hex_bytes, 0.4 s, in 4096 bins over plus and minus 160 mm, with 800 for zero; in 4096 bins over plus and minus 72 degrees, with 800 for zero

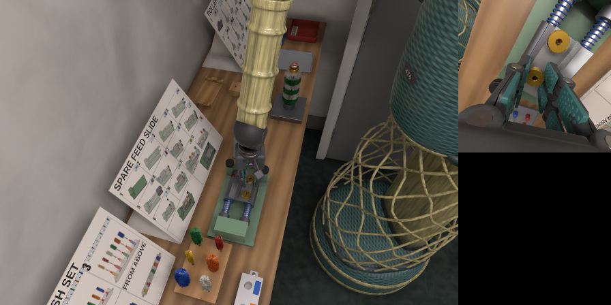R 18 921 556, 0 100 0, -100 0 0, 22. Base. Camera 1021, -4 82 58, 100 5 0

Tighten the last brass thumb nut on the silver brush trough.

7FE7FA7FD8037FF816B40800800800
